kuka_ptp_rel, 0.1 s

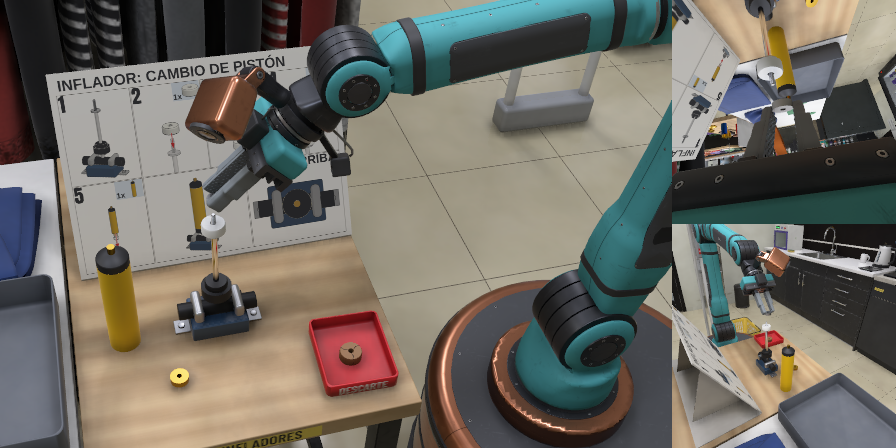R joints -13 -13 112 1 36 0, 662 142 1031, 69 17 -71, -23 97 1, 22. Camera 588 946 1742, -7 -73 -69, -100 3 6

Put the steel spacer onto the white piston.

PTP_REL {A1 0.06, A2 0.03, A3 0.14, A4 0.09, A5 -0.17, A6 -0.12}
GRIP(0.1)
